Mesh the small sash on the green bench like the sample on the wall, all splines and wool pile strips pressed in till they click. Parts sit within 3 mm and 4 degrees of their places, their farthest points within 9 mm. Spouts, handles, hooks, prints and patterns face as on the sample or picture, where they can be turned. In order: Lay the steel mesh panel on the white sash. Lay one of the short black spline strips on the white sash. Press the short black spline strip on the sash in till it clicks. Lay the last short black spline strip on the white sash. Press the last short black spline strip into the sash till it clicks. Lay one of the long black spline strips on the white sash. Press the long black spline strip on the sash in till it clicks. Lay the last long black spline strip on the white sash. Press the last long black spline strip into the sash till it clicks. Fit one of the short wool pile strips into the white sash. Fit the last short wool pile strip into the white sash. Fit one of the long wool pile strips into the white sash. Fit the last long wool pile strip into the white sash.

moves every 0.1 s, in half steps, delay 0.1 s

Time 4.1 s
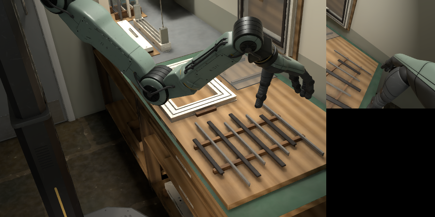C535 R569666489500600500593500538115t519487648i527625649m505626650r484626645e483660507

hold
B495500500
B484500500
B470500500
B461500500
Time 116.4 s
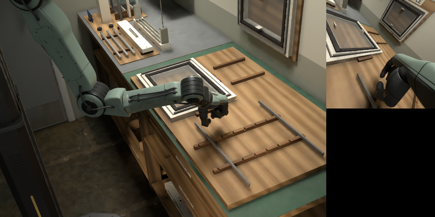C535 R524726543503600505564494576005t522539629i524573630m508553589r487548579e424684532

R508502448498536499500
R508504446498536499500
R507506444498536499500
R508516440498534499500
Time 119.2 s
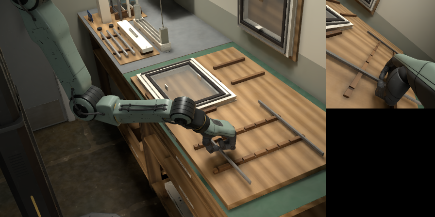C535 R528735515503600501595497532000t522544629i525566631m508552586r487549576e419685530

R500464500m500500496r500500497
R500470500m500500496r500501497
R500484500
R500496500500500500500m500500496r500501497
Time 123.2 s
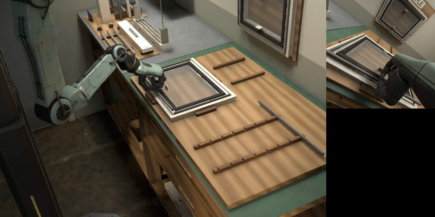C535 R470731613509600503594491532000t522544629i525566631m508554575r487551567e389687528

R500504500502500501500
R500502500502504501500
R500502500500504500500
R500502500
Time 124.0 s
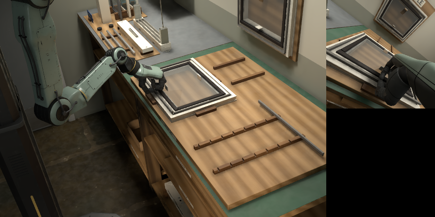C535 R470733613509600503595491531000t522544629i525566631m508554575r487551567e389687527

R501506498
hold
hold
R500504500
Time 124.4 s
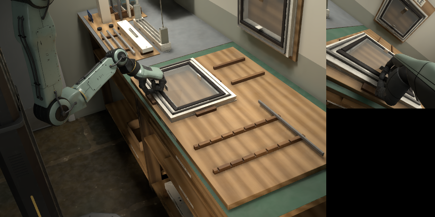C535 R470734613509600504595490531000t522544629i525566631m508554575r487551567e388687527

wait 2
R501504498504500495500t501510496i502490494m500500502r500500501
R499506498505500489500t502516492i503484490
R498510499t502518491i503483489m500500501
R500516500501498496500i503483488m500500499
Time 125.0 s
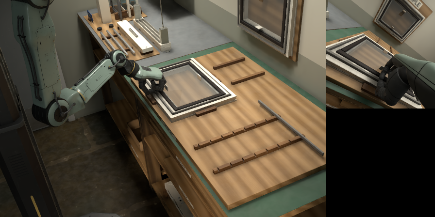C535 R470734613513599506594486531000t522544628i525566631m508554577r487551568e387687525

R500522500
R500526500500500500500r500500499
Rt503519490i503483489
R502526499
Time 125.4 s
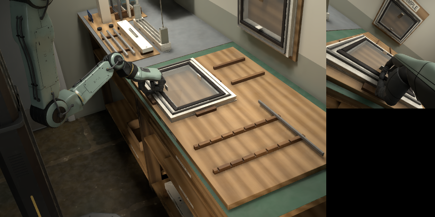C535 R470734613515599508594483531000t522544627i526566630m508554576r487551568e387686524

hold
hold
R502516499t503514494i503487493
R502506499t501505498i501495498
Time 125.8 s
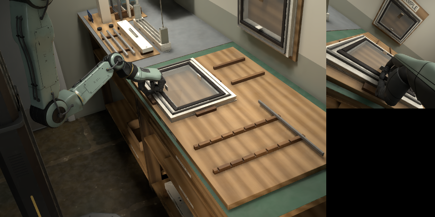C535 R470735613515599508594483531000t522544627i525567630m508554576r487551567e387686524

R502504501t499499500i498500500
R501502502i496501500
R500500500t499498500i498502500
R501496498
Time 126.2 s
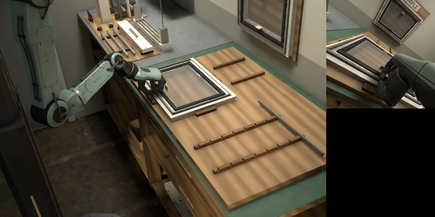C535 R470735613515599507594484531000t522543627i525566630m508554576r487551567e387687524

R501482498t500497500i499504500
R502464501t500498500i499504500m500499503r500499502
R502446501t500499501i499504500m500499507r500499506
R505434497499500502500t501500501m500500507r500499508
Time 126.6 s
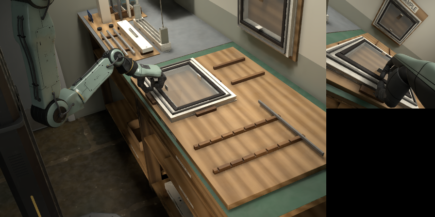C535 R470729613514599507594484531002t521541627i524571630m508553578r487551568e387687524

R514450494t501500501m500500507r500499507
R520474489m500500507r500499506
R515492492m500500503r500499504
Rm499500503r500499503
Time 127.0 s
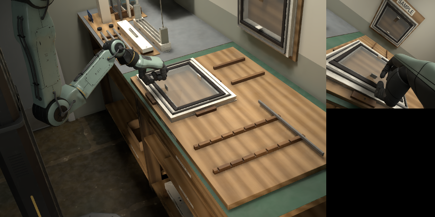C535 R473720611513599507594485531003t522541628i524572631m508553587r487549577e388687527

hold
Rm500500502
R500498500
Rm500500501
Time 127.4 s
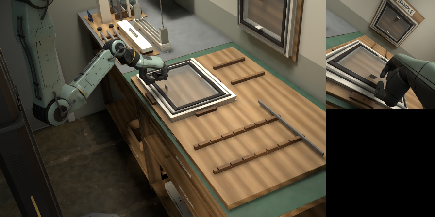C535 R473720611514599507594485531003t522541628i524573631m508553589r487548579e388687527

Re503510503
Re505522505
Re506530508
R500498500e508534508
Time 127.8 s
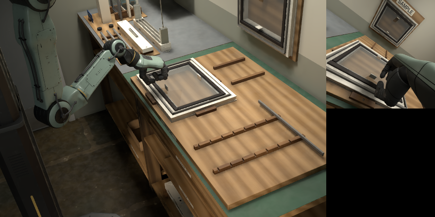C535 R473720611514599507594485531003t522541628i524573631m508553589r487548579e388689527

Re508536510
Re509538511
Rt500499500e511540513
R499500502e510540515
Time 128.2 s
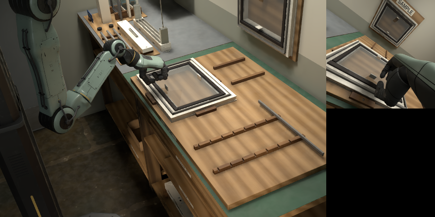C535 R473720611514599507594485531003t522541628i524573631m508553589r487548579e389697529

Re511536513
R500500500e509530513
Re508524510
R500502500
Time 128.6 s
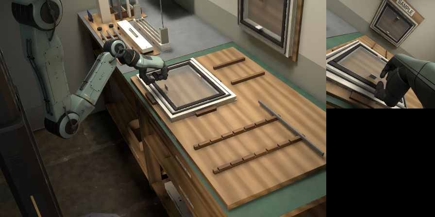C535 R473720611514599507594485531004t522540628i524573631m508553589r487548579e392705532

R500502500e503510505
hold
hold
hold
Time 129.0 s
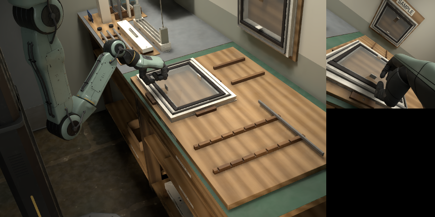C535 R473720611514599507594485531004t522540628i524573631m508553589r487548579e392708533

hold
R505500497i500501500
R510500494
R515500492
R520500489
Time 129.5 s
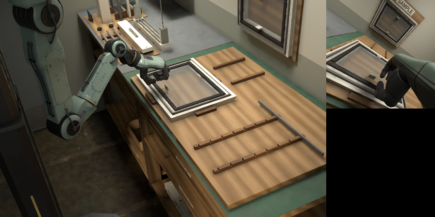C535 R475720611514599507594485531004t522540628i524573631m508553590r487548579e392708533

R537500479498500501500
R558500468
R578500459499500502500
R588500451499500502500
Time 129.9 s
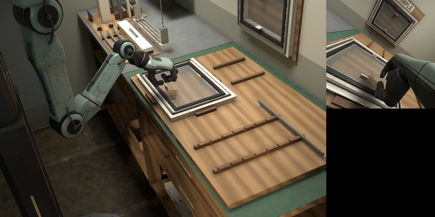C535 R485720605512599506594486531004t522540628i524573631m508553590r487548579e394708536

R593500449
R593500447498500501500
R591500446
R593500449498502501500
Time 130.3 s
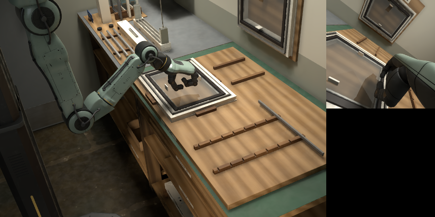C535 R505720594510599505594489532004t522540628i524573631m508553590r487548579e403708542

R593500449
R593498449498500501500
R591500448
R591500448498500499500
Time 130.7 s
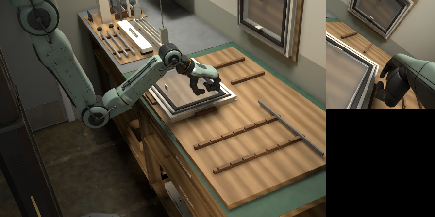C535 R526720582508600504594491532004t522540628i524573631m508553590r487548579e418705545

R590500450498500501500
R592498451
R593500449498502501500
R593500449
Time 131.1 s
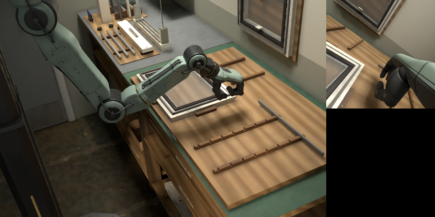C535 R546720570506600503594493532004t522540628i524573631m508553590r487548579e435700544

R592498451498500499500
R590500450498500499500
R592506451498500499500
R590512452498500501500
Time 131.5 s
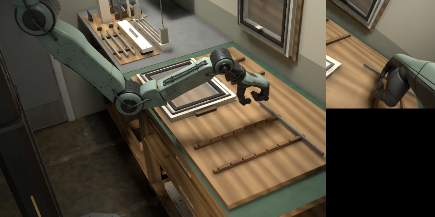C535 R567720559505600502595495532004t522540628i524573631m508553590r487548579e453691541

R578522459
R568532465
R558536470
R549534474
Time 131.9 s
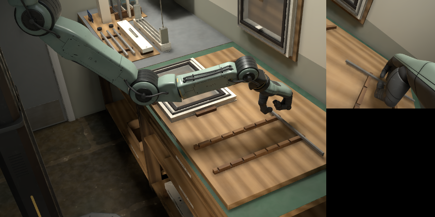C535 R584725549503600501595497532004t522540628i524573631m508553590r487548579e468679537

R543534479
R536530483
R528522489498502499500
R516514494
